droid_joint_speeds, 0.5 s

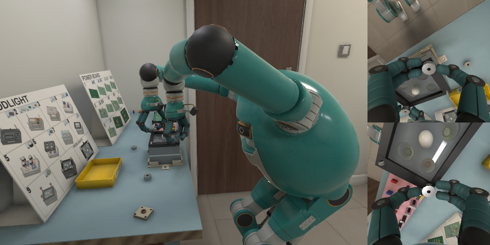R joints 126 52 -72 97 -79 96 -140, 511 -59 89, 0 0 -100, 83 56 0, 25, tips 0 -22 129, 12 20 130, -12 20 130. L joints 147 60 -97 117 -65 77 139, 421 70 88, 0 0 -100, 55 83 0, 24, tips 0 21 130, 12 -20 131, -12 -20 131. Torso joints 318. Base. Camera 437 776 365, -6 -96 -28, -100 7 -3

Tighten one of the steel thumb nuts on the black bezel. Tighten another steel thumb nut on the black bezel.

[-0.03, -0.01, 0.04, 0.00, -0.02, 0.02, -0.69, 0.80, 0.000, 0.000, 0.000, 0.000, 0.000, 0.000, 0.000, 0.000, 0.000, 0.06, 0.00, -0.07, 0.00, 0.02, -0.05, 0.66, 0.81, 0.000, 0.000, 0.000, 0.000, 0.000, 0.000, 0.000, 0.000, 0.000, 0.000, 0.000, 0.000, 0.000]
